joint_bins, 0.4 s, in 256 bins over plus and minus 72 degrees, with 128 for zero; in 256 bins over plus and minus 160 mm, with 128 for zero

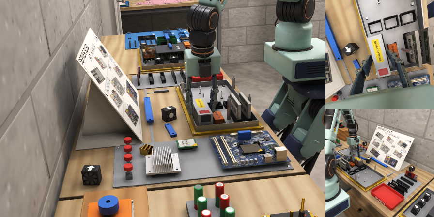R joints -39 38 1 94 -10 54 136, 439 290 55, 0 -17 -98, -100 0 0, 55. Torso joints 370. Base. Camera 638 1328 511, -7 -91 -40, -99 10 -6

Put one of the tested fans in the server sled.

129 124 129 127 128 133 124 102 128 128 128 128
